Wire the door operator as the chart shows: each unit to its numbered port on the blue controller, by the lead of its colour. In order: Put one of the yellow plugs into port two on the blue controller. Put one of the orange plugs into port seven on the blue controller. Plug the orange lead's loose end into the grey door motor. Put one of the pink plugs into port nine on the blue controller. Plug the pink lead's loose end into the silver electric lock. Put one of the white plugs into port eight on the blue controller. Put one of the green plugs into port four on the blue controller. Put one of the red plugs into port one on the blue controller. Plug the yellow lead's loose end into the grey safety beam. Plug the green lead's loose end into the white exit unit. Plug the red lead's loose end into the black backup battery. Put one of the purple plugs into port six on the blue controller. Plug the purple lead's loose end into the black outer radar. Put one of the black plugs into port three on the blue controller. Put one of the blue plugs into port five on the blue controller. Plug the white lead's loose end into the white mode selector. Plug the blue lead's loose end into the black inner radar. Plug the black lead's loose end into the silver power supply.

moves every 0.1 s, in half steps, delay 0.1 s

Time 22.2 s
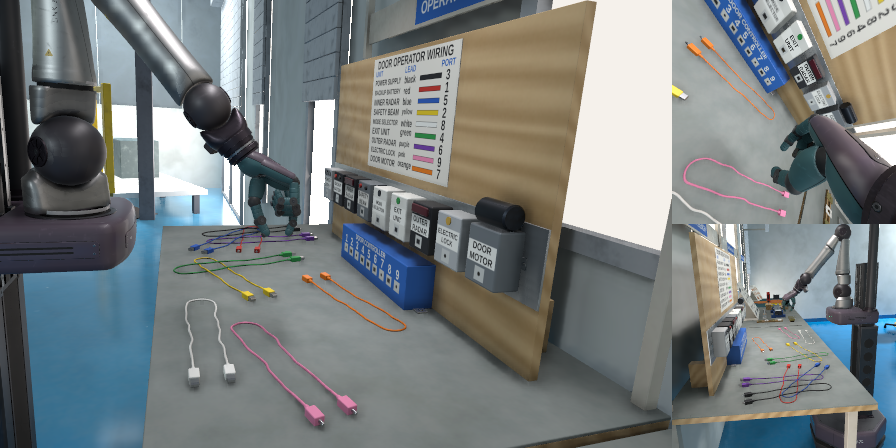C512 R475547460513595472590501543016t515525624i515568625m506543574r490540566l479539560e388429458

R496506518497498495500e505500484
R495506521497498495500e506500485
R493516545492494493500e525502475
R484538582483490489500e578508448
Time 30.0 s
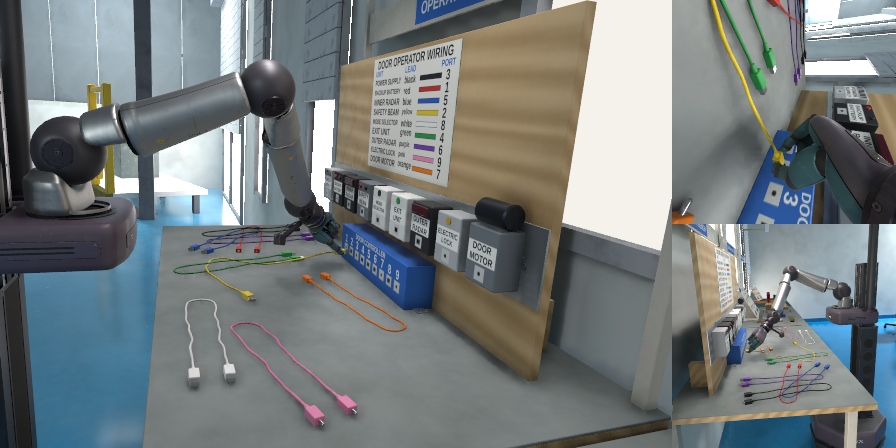C512 R506584571569568522470499595005t516532624i516558625m507545563r490543556l478542551e468487470

R510498506
R512496505
R513498502
R513498502
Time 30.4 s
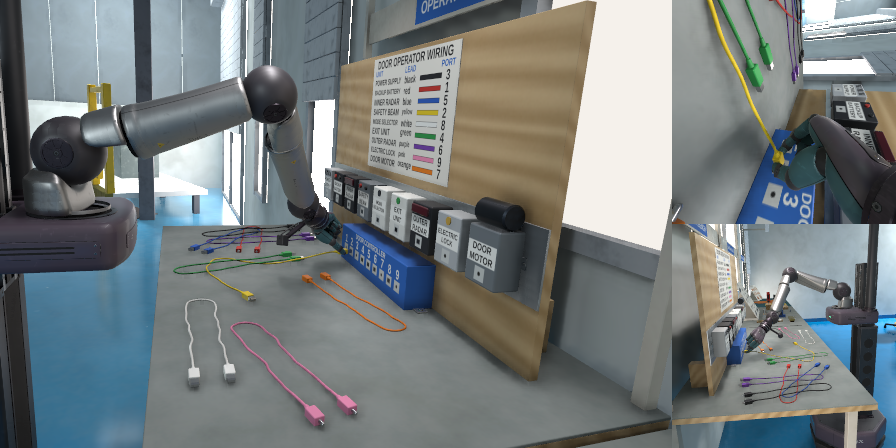C512 R508584572569568524470497595005t516532624i516558625m507545564r490543556l478542551e469489469

R513498502
Rt500508498i501492498
Rt500509497i501490497
Rt499511497i501488496m500500499
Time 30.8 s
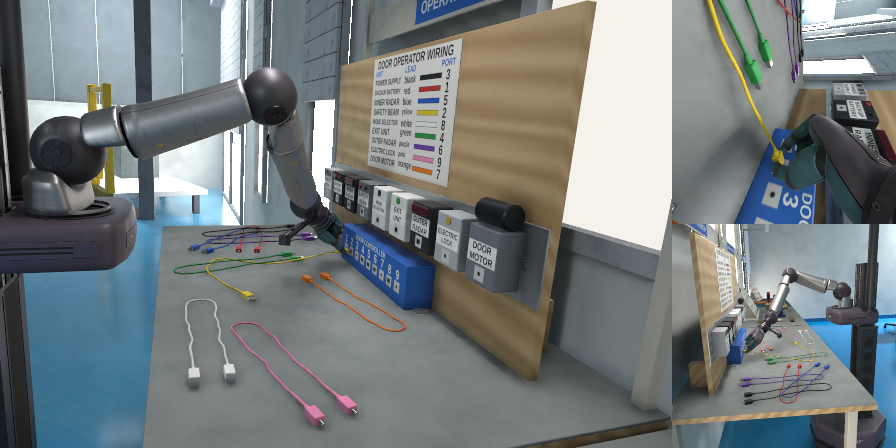C512 R509584573569569524470497595004t517532624i517558626m507545564r490543556l478542551e469490470

Rt499512496i501486495
Rt499514496i502484495
Rt500519494i504480492
R511496496498494501500t502530487i506469484m500500501
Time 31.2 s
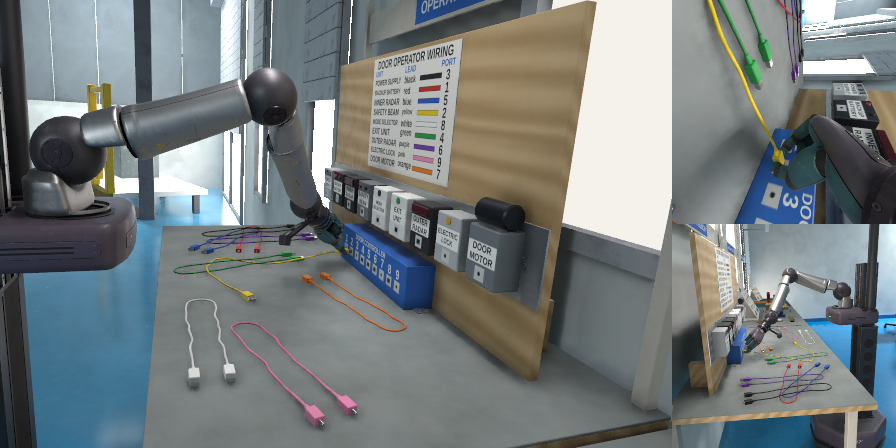C512 R509584573569569524470497595004t517533624i517558626m507545563r490543556l478542551e469490470

R518494495496486505500t502534483i506465480
R523494496t503535483i505465480
R528494496m500500499
R530496500
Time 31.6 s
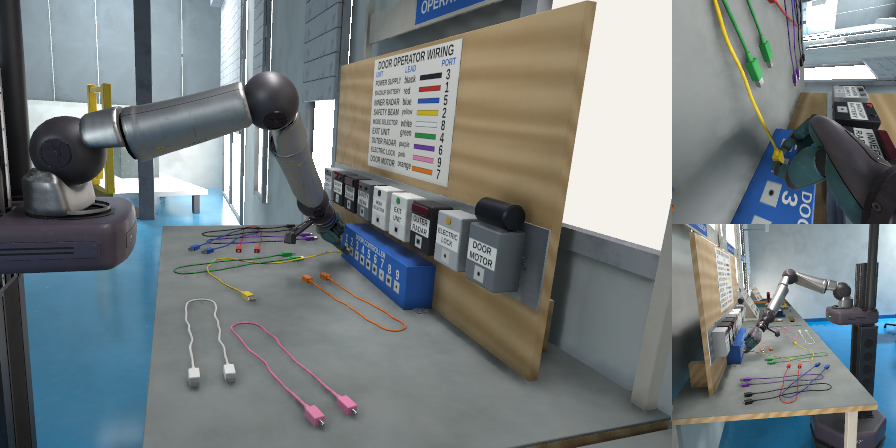C512 R510584573565571527464498593003t518534623i516558626m507545563r490543556l478542551e470492467

R533496498t501534484
Rt501533484i507464479
hold
hold
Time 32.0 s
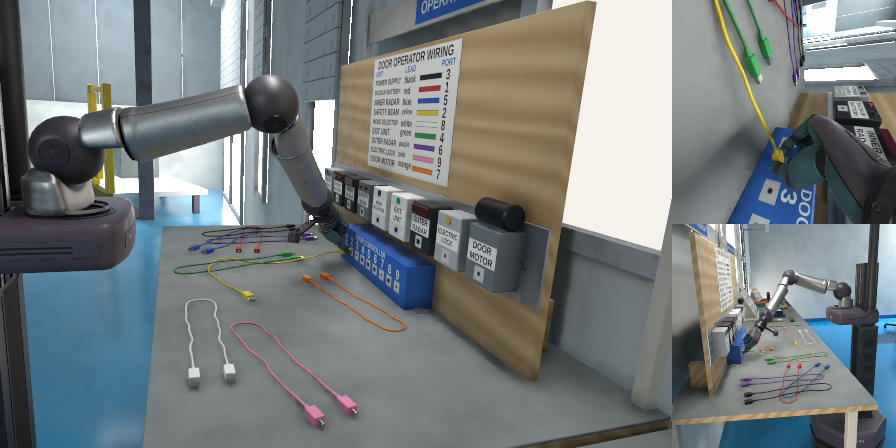C512 R512584573565571527463498593003t518534623i517558626m507545563r490543556l478542551e470493467

hold
R508498498
R496498497
R495498498
hold
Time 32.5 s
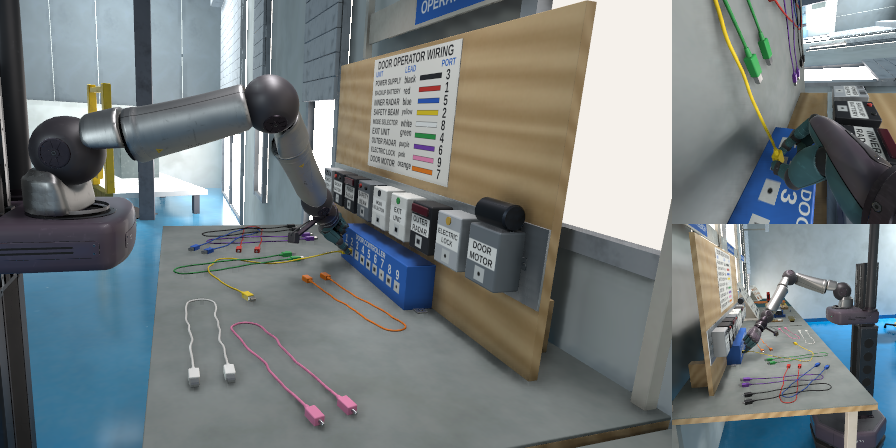C512 R511584573565571527464498593003t518534623i517558626m507545562r490543556l478542551e470492467

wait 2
Rt502526489i505472486
Rt500509497i501490496
Rt500499500i500501500
Rt500497500i500503500
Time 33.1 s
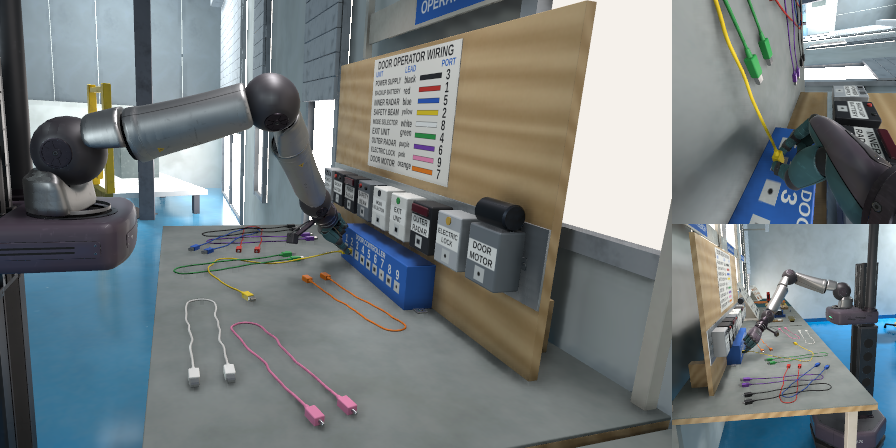C512 R511584573566571527464498593004t517532624i516558626m507545562r490543556l478542551e470492467

Rt500496500i500505500
Rt499491500i500510499m500499505r500498503l501498502
Rt498494501i499509500r500497504l501497503
Rt498497501i499505500m500499508r500498507l500498505
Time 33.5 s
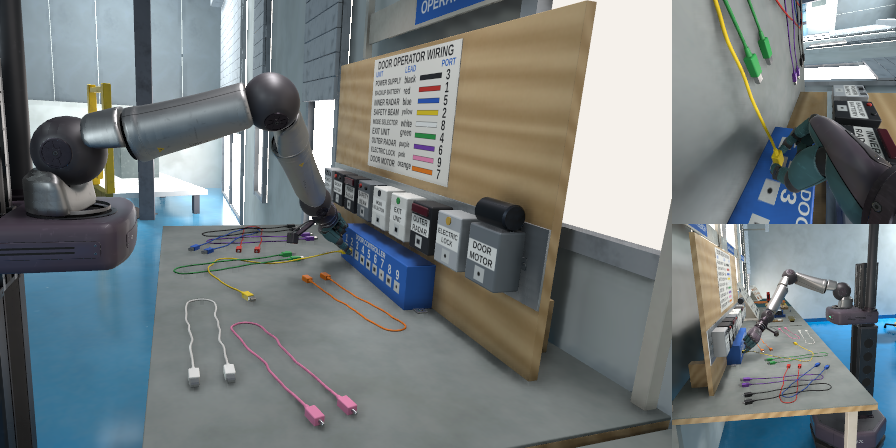C512 R511584573566571526464498593015t517526624i516566625m507544565r490542558l479540552e470492467

R495496496t499501500m499500506
R485482490500508500500i500499500m499500506r500499503l500500502
R474466482500518500500m500500502r500500502l501500502
R467460477499534498500m500500502r500500502e452404554
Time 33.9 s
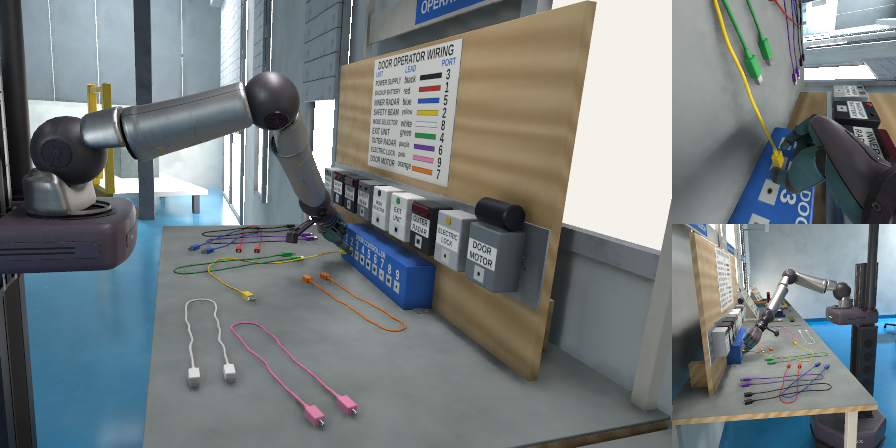C512 R510583572566571525466498594016t516525624i515569625m506543573r490540563l478539557e468487468

R467466473499550498500r500500502l501500502e435396584
R471472468499562498500l500500502e421402605
R474476466499570498500r500500501e412414613
R476476461498574496500e411432608
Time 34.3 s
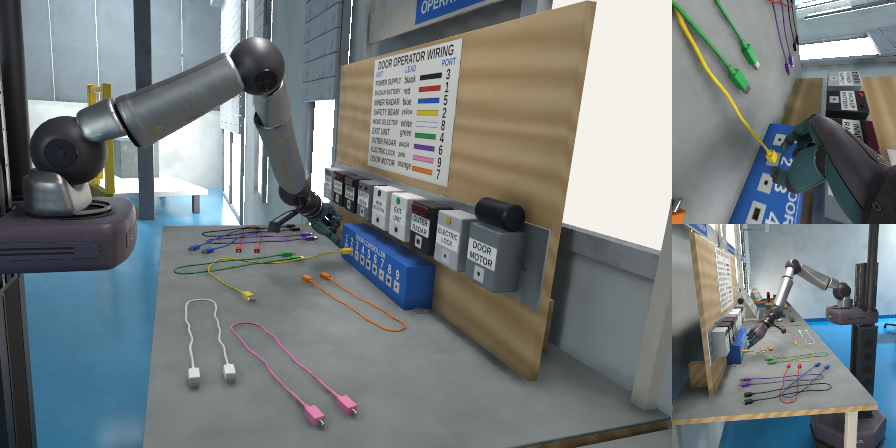C512 R505577568571571506493498600016t516526624i515569625m506543574r490540566l479539559e457471483

R475480459498574496500
R476484456498576496500
R476488456496576497500
R479492457496574497500
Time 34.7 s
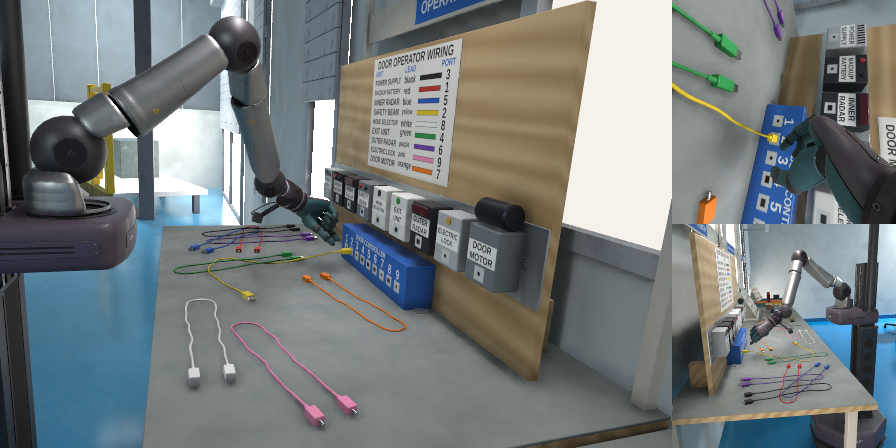C512 R501574560568570477534498594016t516526624i515569625m506543574r490540566l479539559e445464497

R479496459497572499500
R479502459497568499500
R480508461497566499500
R482518464496558500500
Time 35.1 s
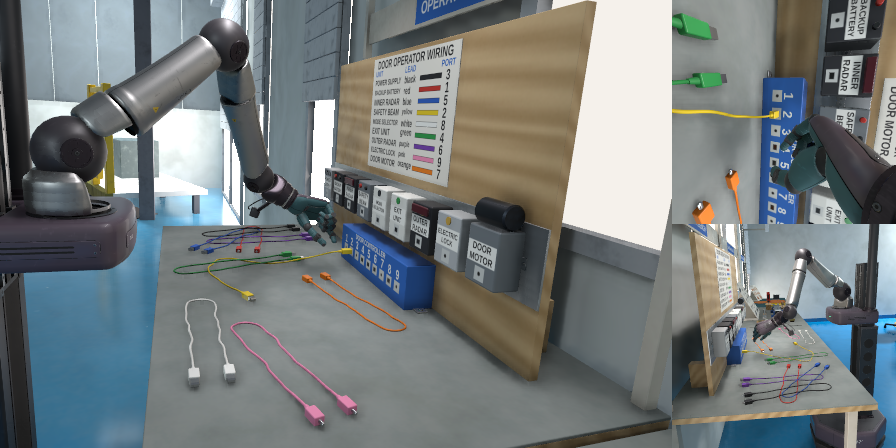C512 R498574553553569451568499573016t516526624i515569625m506543574r490540566l479539559e441466504

R485526469498548501500
R491522480498530501500
hold
R497502495
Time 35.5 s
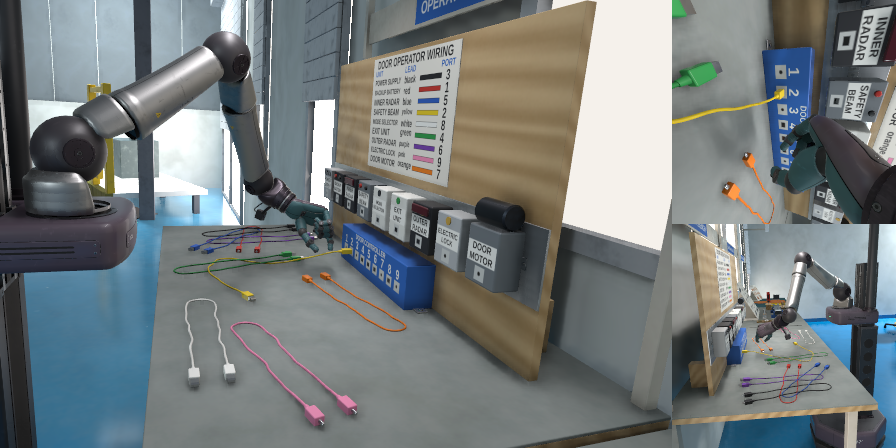C512 R495577548539568438584500554016t516526624i515569625m506543574r490540566l479539559e442471508

R498500496500502500500
hold
hold
R506526485
R512552473
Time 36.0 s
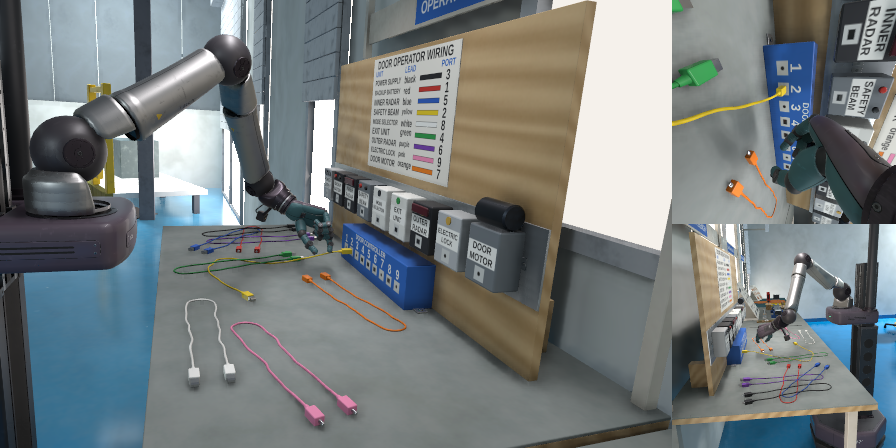C512 R495578547538568438585500552016t516526624i515569625m506543574r490540566l479539559e442472509

R516570466
R514566472e524546507
R507550480
R502536487
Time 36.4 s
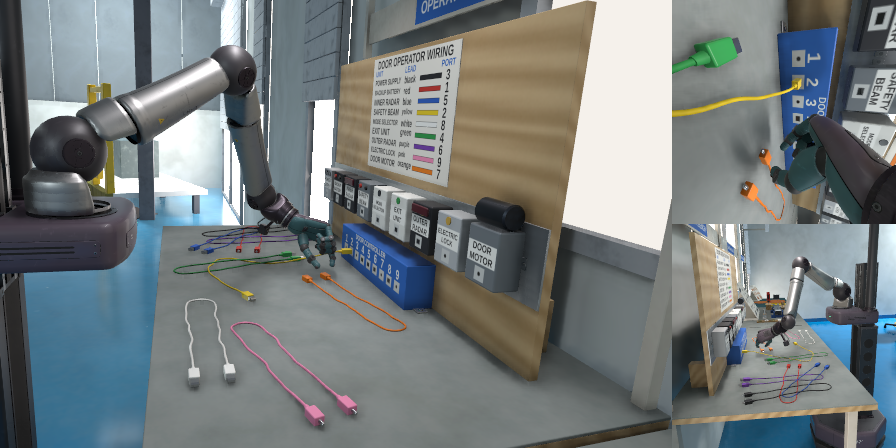C512 R498589543538568437585500552016t516526624i515569625m506543574r490540566l479539559e446478510

R501520493
hold
hold
hold
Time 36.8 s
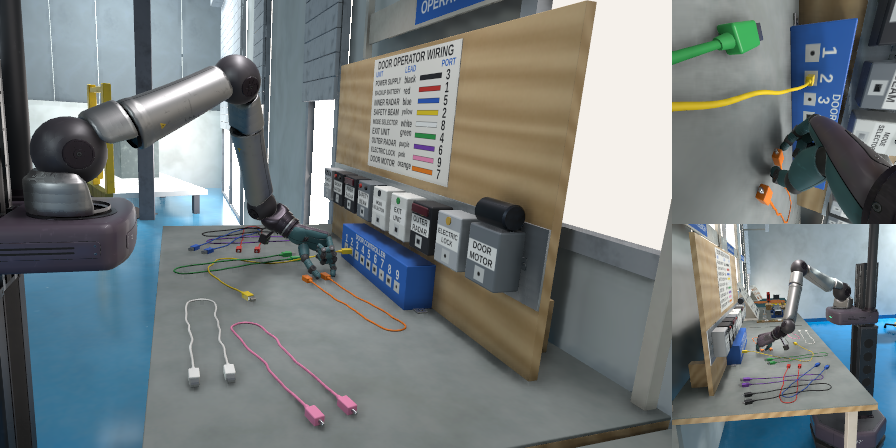C512 R498592542538568438585500552016t516526624i515569625m506543574r490540566l479539559e447480510

R499498498500502500500t500504500i500495500
hold
Ri500495500
Rt499503500i500495500
Rt499503500i500494500
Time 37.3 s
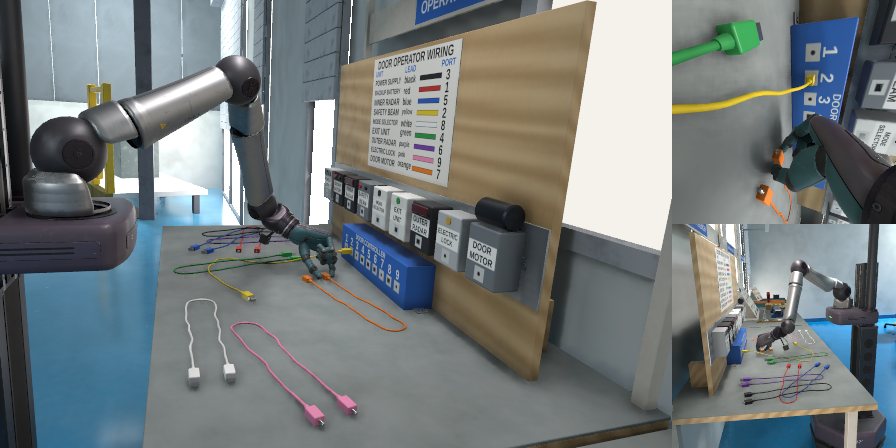C512 R498592542538568437586500552009t516529624i516564626m506543574r490540566l479539559e447481510

Ri500494500
Rt500503501i501494500
Rt501503499i501495498
Rt501510497i502490496m500500498r500501498l500501498
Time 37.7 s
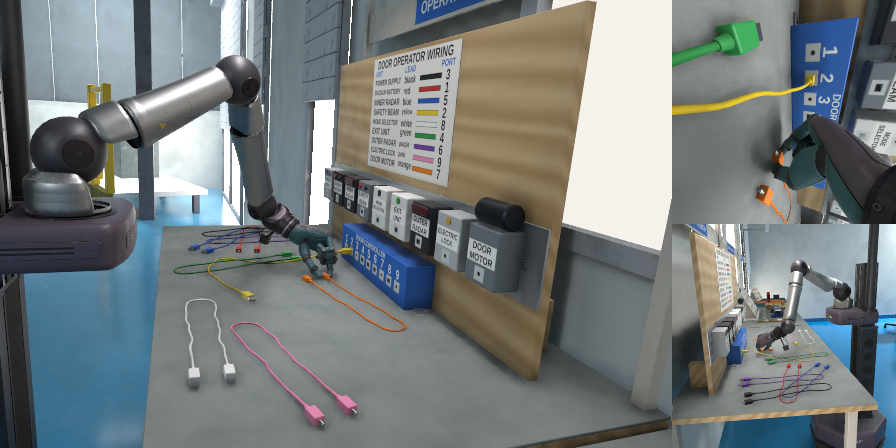C512 R498592542538568437586500552005t515531625i516559626m506543574r490540566l479539559e447480510

Rt502516494i503485493m500500497r500500497l501500497
Rt502517494i503485494m500500497r500500497l501501497
Rt501517494i502484494m500500497r500500497l501501498
Rt502516495m500500497r500500497l501500498
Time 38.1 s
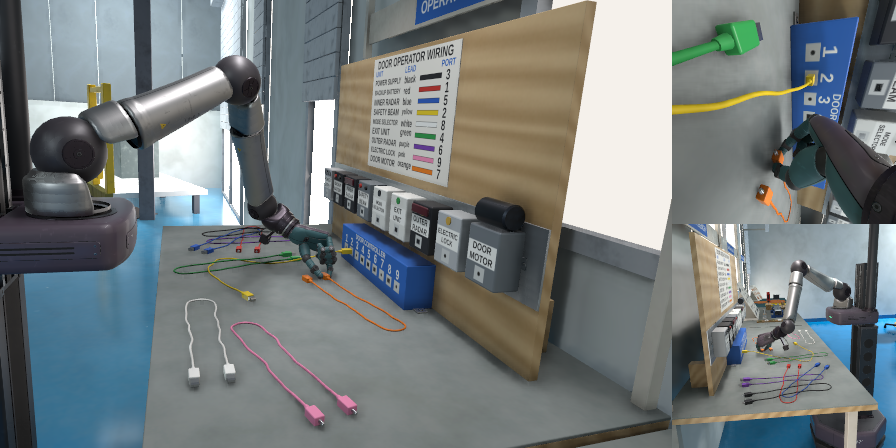C512 R498592542538568437586500552003t515532624i517558625m506543571r490540563l479540556e447480510

Rm500500497r500500497l500500498
Rm500500497r500500497l500500498
hold
Rm500500497r500501497l500501498
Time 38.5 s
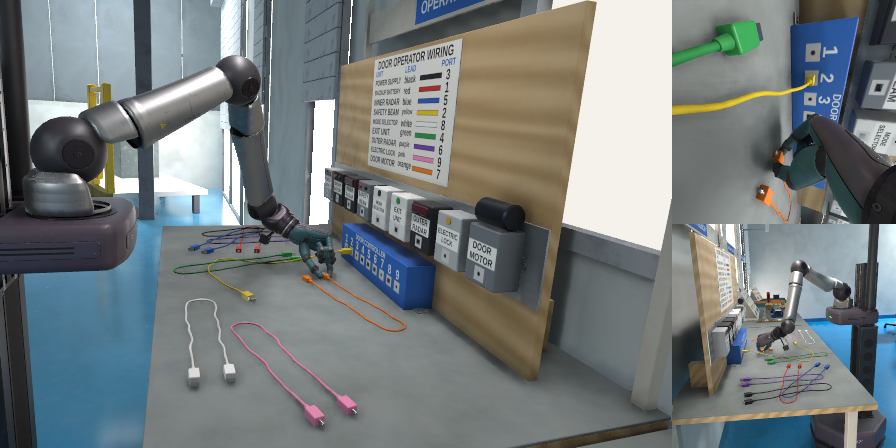C512 R498592542538568437586500552004t515532624i516558625m506544567r490540559l479540554e447481510

R494488494500502500500
R489470488500508500500m500500497l500501498
R483458482500522500500m500501498r500501499
R481458478500538500500
R478468476500552500500
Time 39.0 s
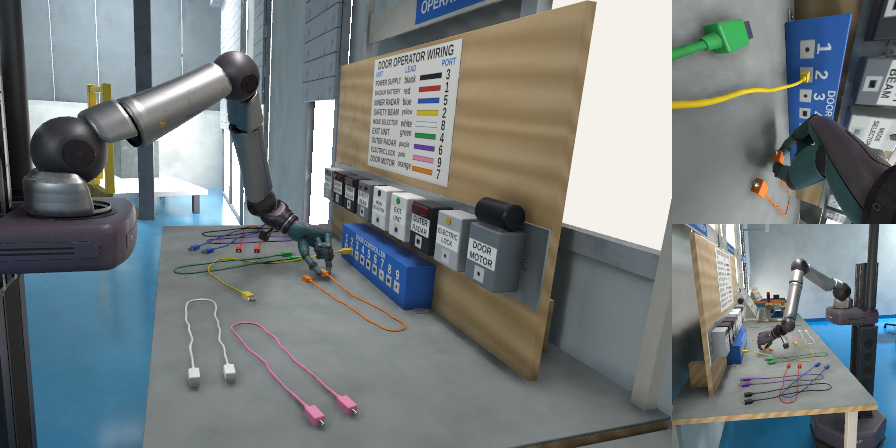C512 R496588540533568435589500545004t515532624i516558625m506544564r490542557l478541551e446477509

R476476472500560500500m500500499r499501499
R474482469500566500500
R472486465500568500500
R471490464498568501500
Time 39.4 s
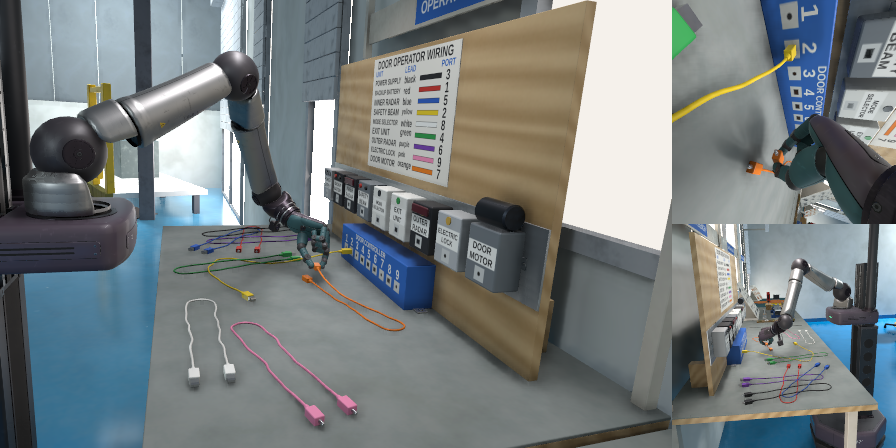C512 R492584536510569428599500513004t515532624i516558625m506545563r490542556l478541551e446480510

R470492462498570501500
R470496462498570501500
R469500460500570500500
R469504460500570500500
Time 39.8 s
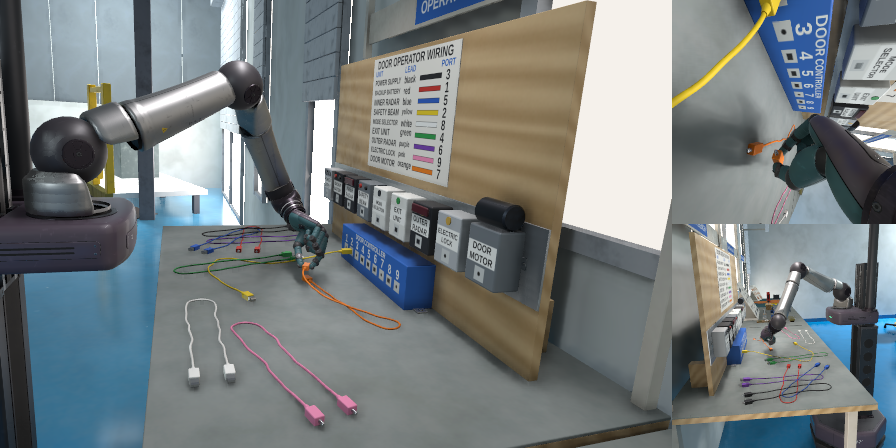C512 R486583530481568430596500473004t515532624i516558625m506545563r490542556l478541551e449485510

R471506459500568500500
R472508461498568501500
R473512460498566501500
R475516463500564500500
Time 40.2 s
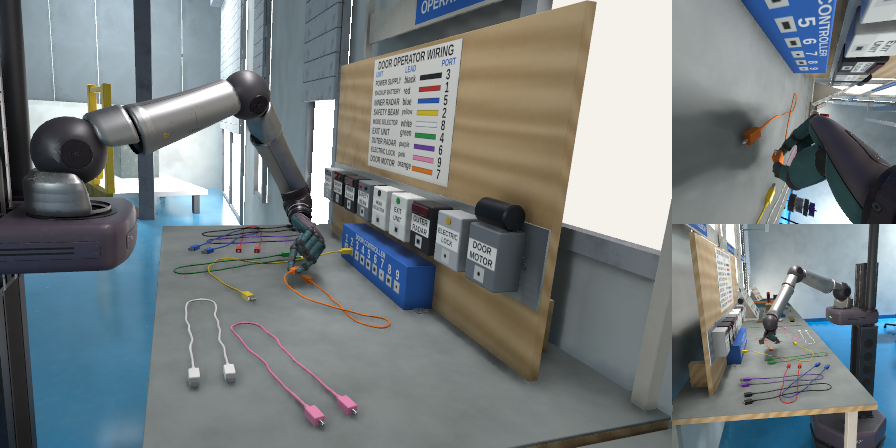C512 R480584524455568443579500438004t515532624i516558625m506545563r490542556l478541551e454490507

R476520465500560500500
R479526470500554500500
R484534475500548500500
R488532482500536500500
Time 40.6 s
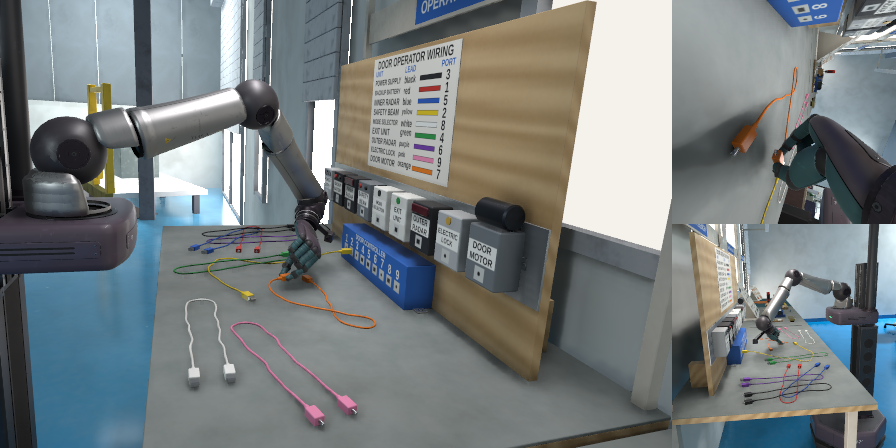C512 R475588519439568461554500416004t515532624i516558625m506545563r490542556l478541551e459494502

R493522488
hold
hold
hold
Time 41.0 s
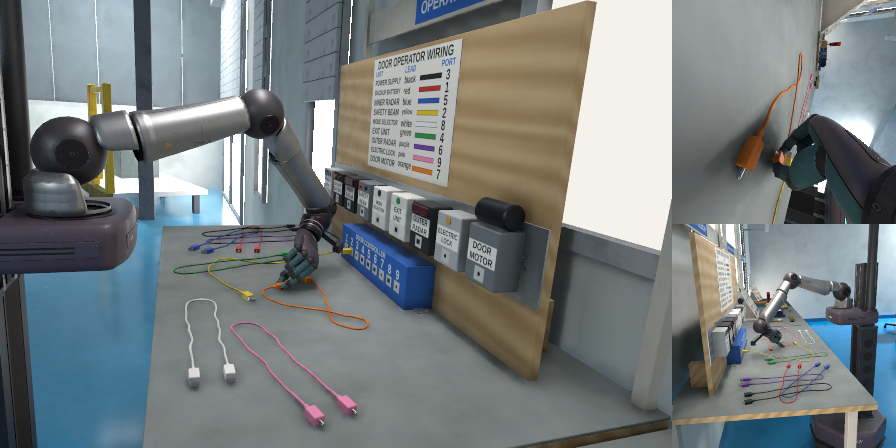C512 R474592518434568468543499410004t515532624i516558625m506545563r490542556l478541551e460497501

R499498498
Rt502513497i502488496
Rt501504499i501496499
Rt500499500i500501500
Rt500497500i500503500
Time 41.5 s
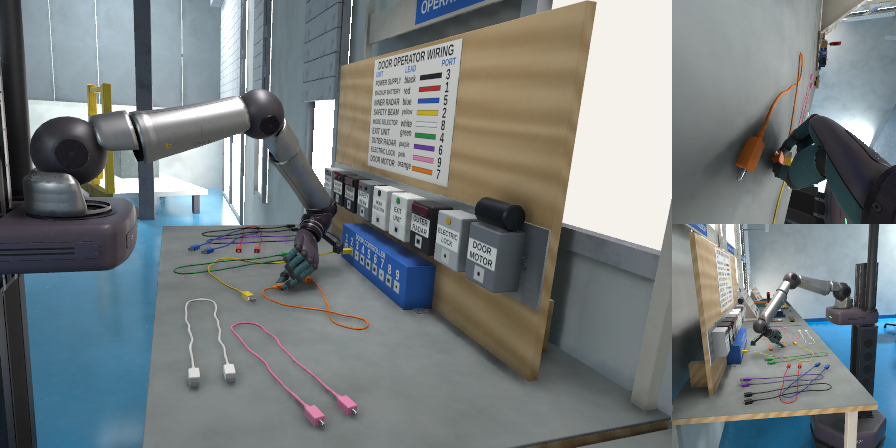C512 R474592518434568468543499410005t515532624i516559626m506545563r490542556l478541551e460497501

Rt500495500i499505500
Rt500493500i499510500m500499505r500500503l500499502
Ri499508500m500499504r500499504l500498505
Rt500499500i499504500m500499508r500500505l500499504
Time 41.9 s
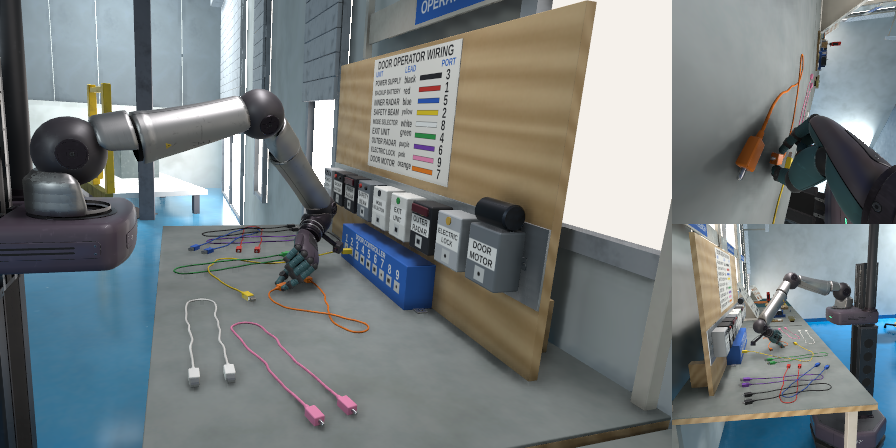C512 R474592518434568468543499410015t515525624i515566626m506544565r490542558l478541552e460497501

R499496498r500500504
R499478498i500499500m500501504r500500503l501500502
R502454499m500500502
R520426507m500500502r500500502l500500502e490464499
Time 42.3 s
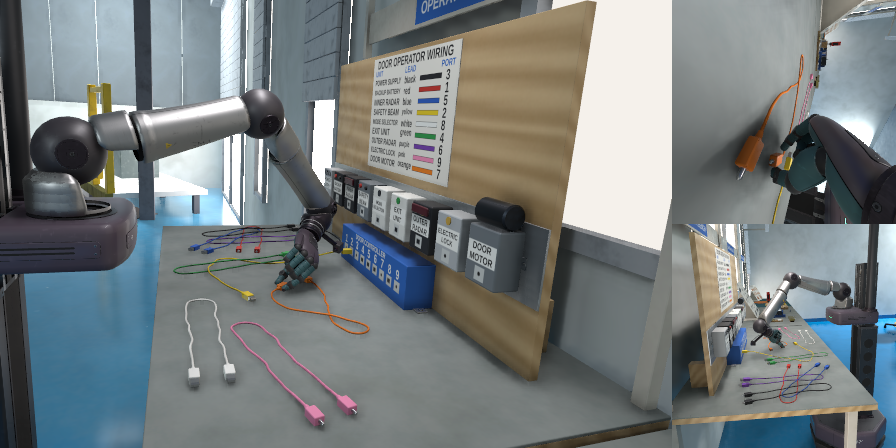C512 R474590518434568468543499410016t515525624i515569626m507543572r490542563l478540556e460495500

R538414515m500500502l500500502e489470504
R536432516
R521460509r500499501
R505486502l501500501
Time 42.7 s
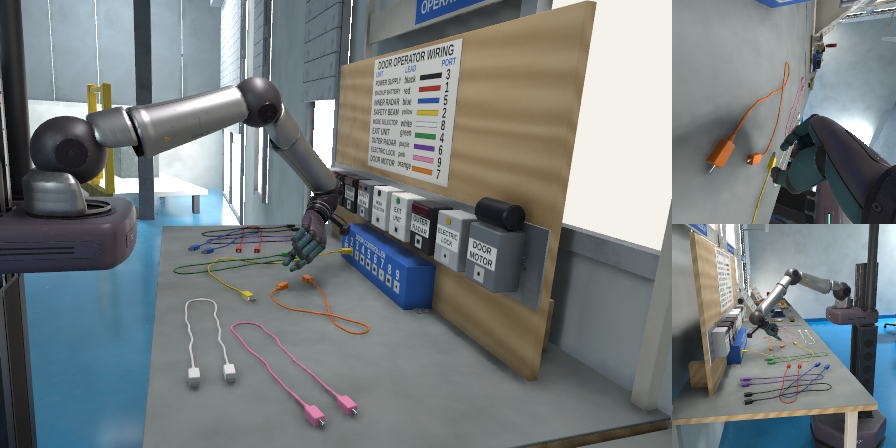C512 R479578521434569468543500410016t515525624i515568626m507543573r490542564l478540559e458491501

Rr500499501
Rr500499501
hold
R486494496502504499500
R462484494504512495500
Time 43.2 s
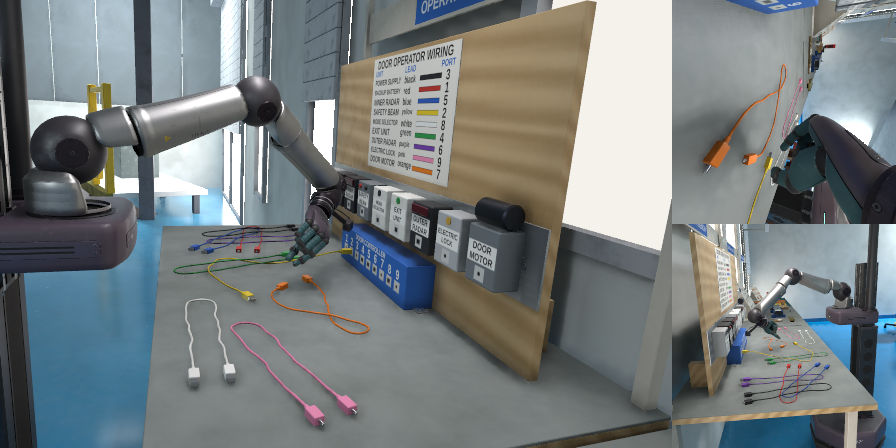C512 R480577521434568468543499410016t515525624i515568626m507543574r490540566l479540559e458490501

R440474490505524488500
R430468489506538478500
R427468488507552471500
R424466491507560467500
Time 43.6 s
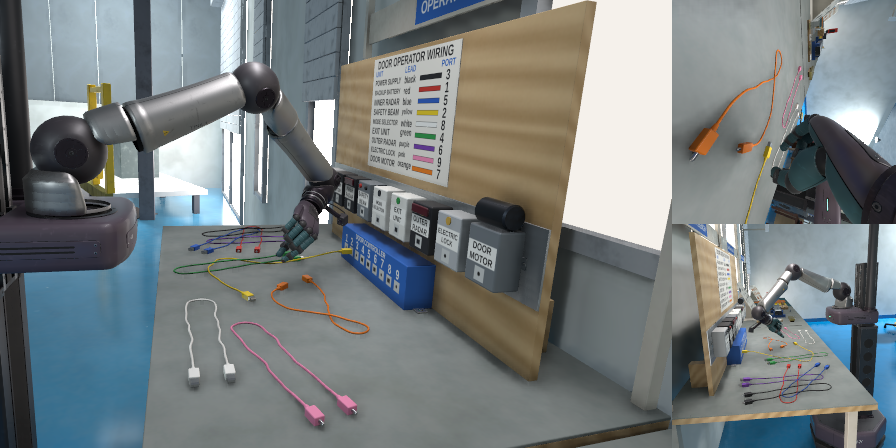C512 R471574520436574480529499404016t515525624i515568626m507543574r490540566l479540559e457479495

R430464502506564465500
R443466518503566464500
R472474532499566464500e493468463
R506486540494566464500e519506464
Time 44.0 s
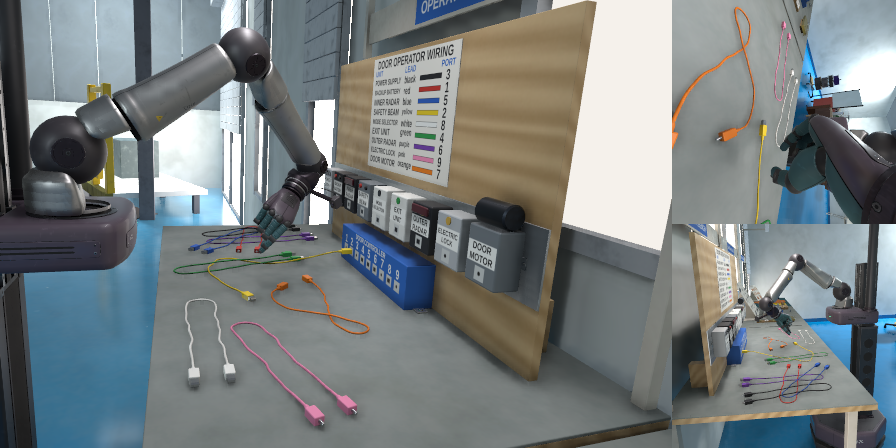C512 R461569522450587503494500400016t515525624i515568626m507543574r490540566l479540559e452468488

R536498544492566465500e539536463
R553508542488566466500e545552470
R558512539486566467500e542558481
R560516538483566468500e536560494
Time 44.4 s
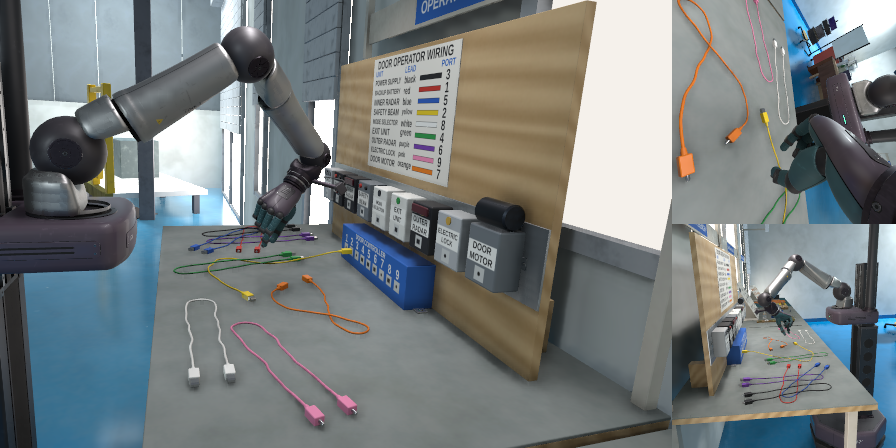C512 R467570530472595513457499410016t515525624i515568626m507543574r490540566l479540559e459474483

R559518536479564470500e525556512
R558520534478562473500e522560520
R554522532478556478500e517560527
R549528527480548481500e513562536
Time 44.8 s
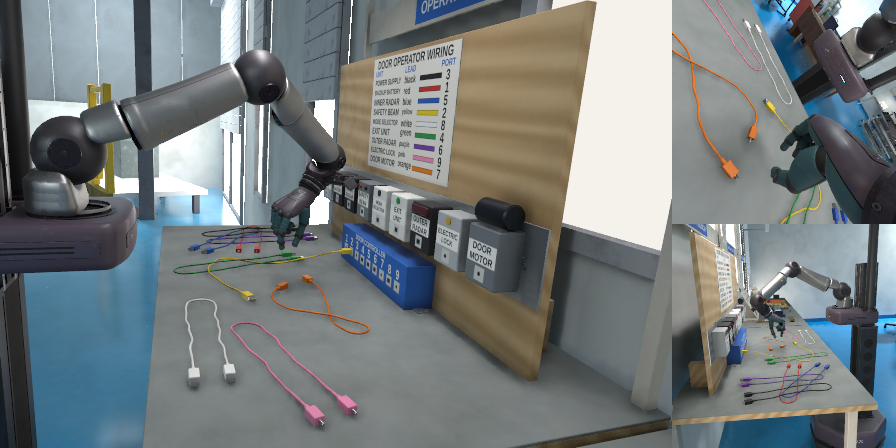C512 R478573536492599507428499431016t515525624i515568626m507543574r490540566l479540559e463484485

R538526520486536487500
R523518512
hold
R502500499499502498500
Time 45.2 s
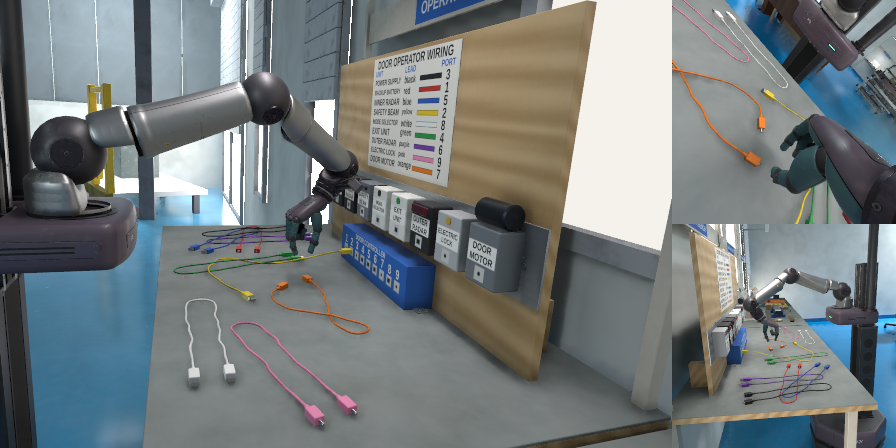C512 R484577540499600500416500447016t515525624i515568626m507543574r490540566l479540559e464490489

hold
hold
R506526485
R512554473500502500500
R516570466
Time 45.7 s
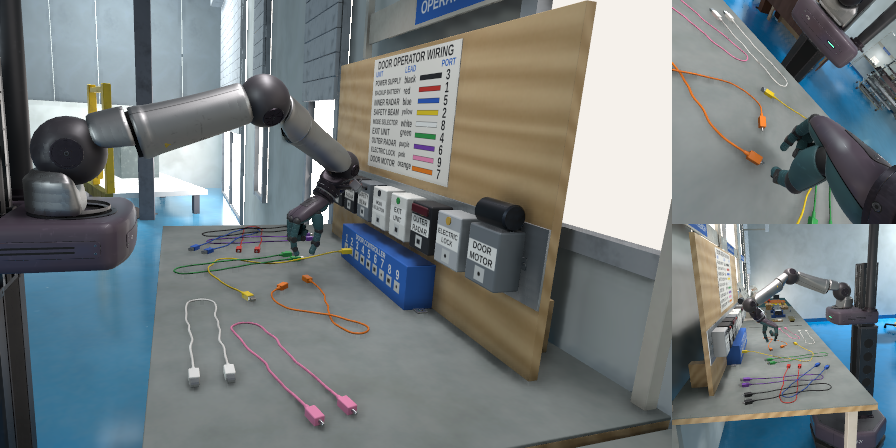C512 R485579539500600500415500447016t515525624i515568626m507543574r490540566l479540559e465492489

R514566472e516544484
R508550482e515542485
R503536489
R502520495
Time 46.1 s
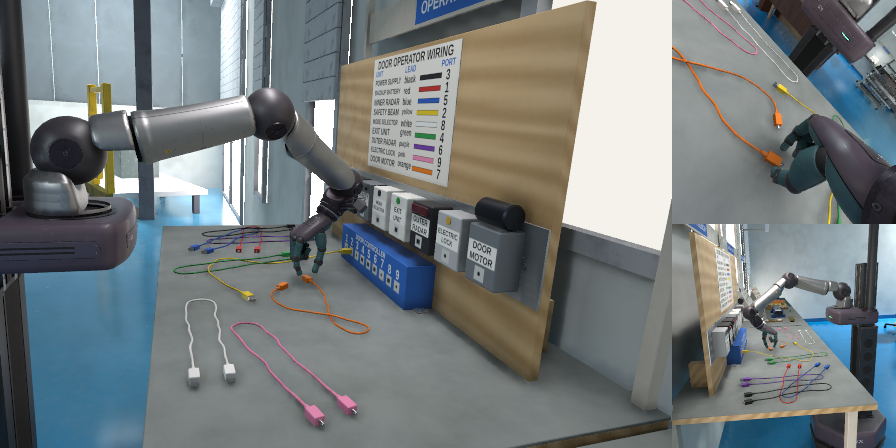C512 R487590535500600499415499448016t515525624i515568626m507543574r490540566l479540559e467499487

hold
hold
hold
Rt500505500i500494500
hold
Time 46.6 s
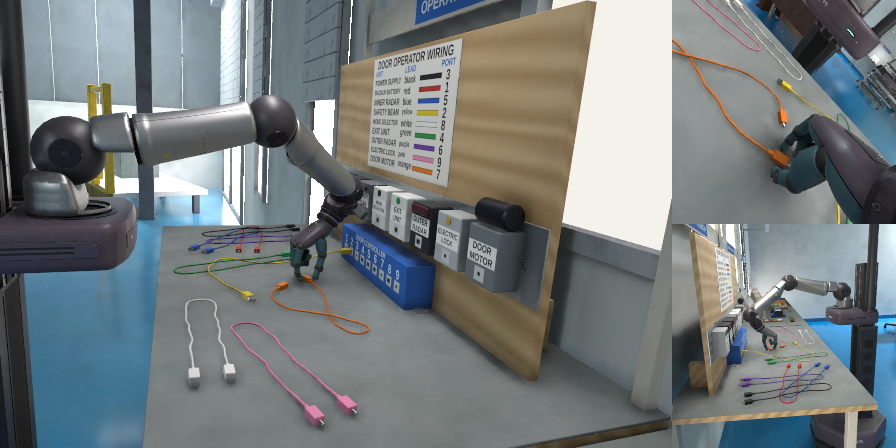C512 R488592535500600499415500448015t515526624i515568626m507543574r490540566l479540559e467500487

Ri500493500
Rt500504500i501493500
Rt500504500i501493500
Rt500504500i501493499
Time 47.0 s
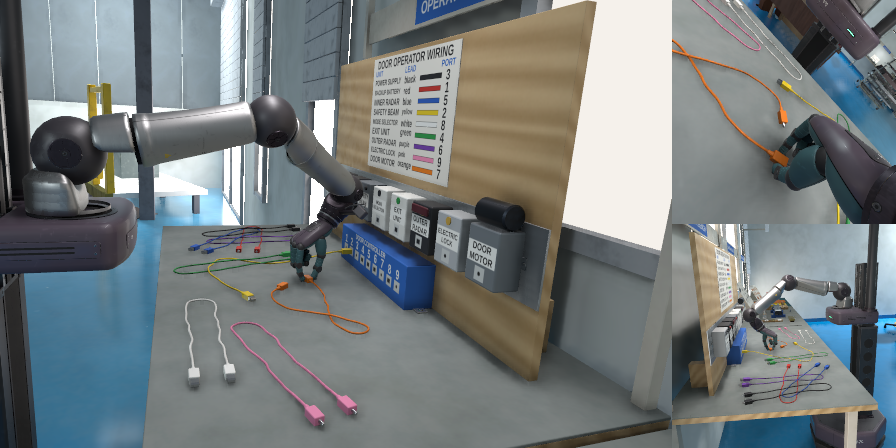C512 R487592535500600499415500448006t515531624i515560626m507543574r490540566l479540559e467500487

Rt500504499i501494498
Rt501510497i502488496m500500498r500500498l500500498
Rt502517494i503483493m500500497r500500497
Rt502518494m500500497r500500497l501500497
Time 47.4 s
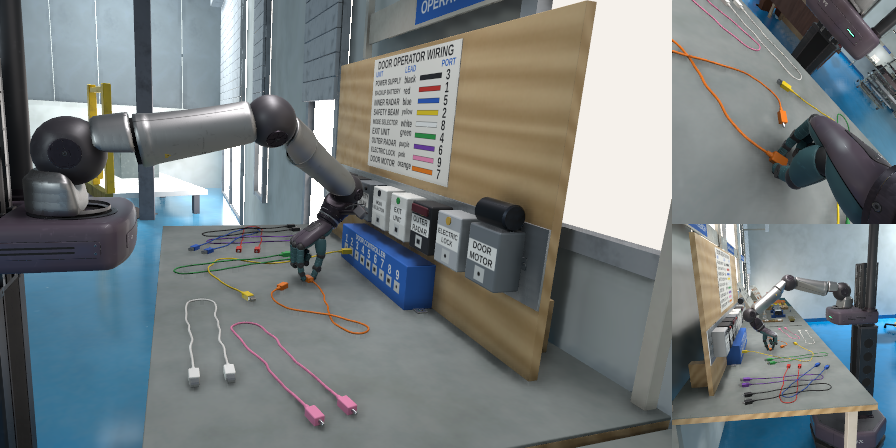C512 R488592535500600499415500448004t515531624i516558626m507544573r490540565l479540558e467500487

Rt502518494i503482493m500500497r500500497
Rm500500497r500500497l501500498
Rm500500497r500500497l500500498
Rm500500497r500500497l500500498
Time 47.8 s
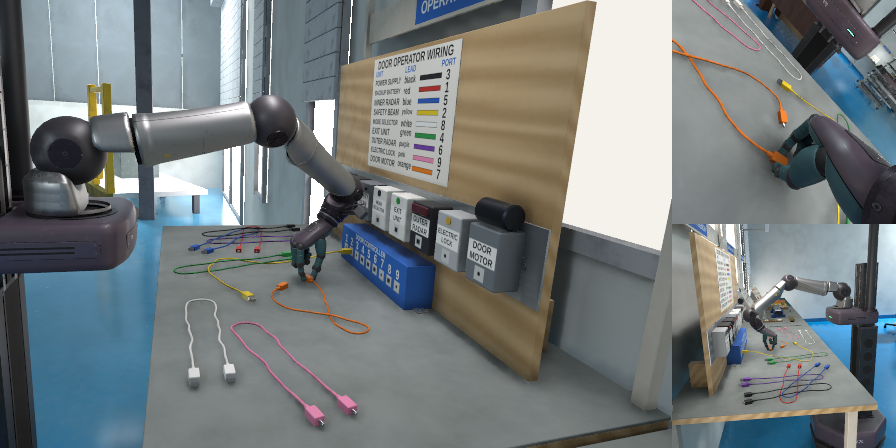C512 R487592535500600499415500448004t515532624i516557626m507544568r490540561l479540555e467500487

hold
Rm500500497r500501497l500501498
hold
R495488496502504499500
R488470495502512499500m500501498r500501499l500501498
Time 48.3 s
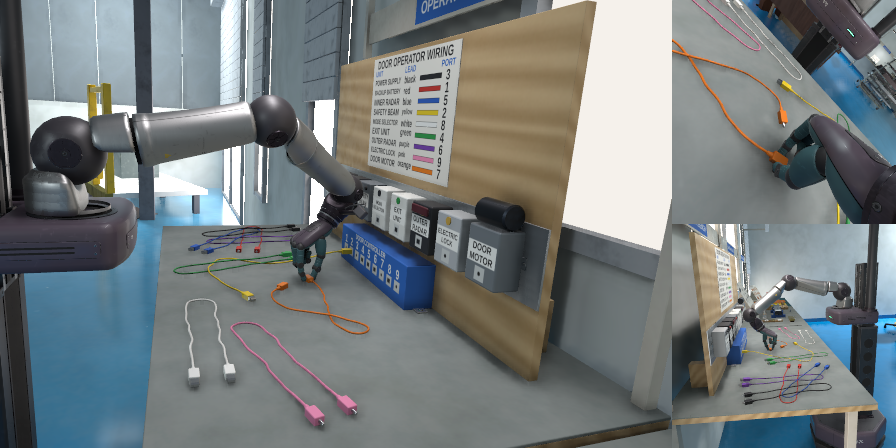C512 R487592535500600499415500448004t515532624i516557626m507544565r490541557l478541553e467500487

R483458494500526500500e506476460
R479460491500542500500e515488444
R481468490500556500500r499501499e520502425
R481474490500562500500e521510413
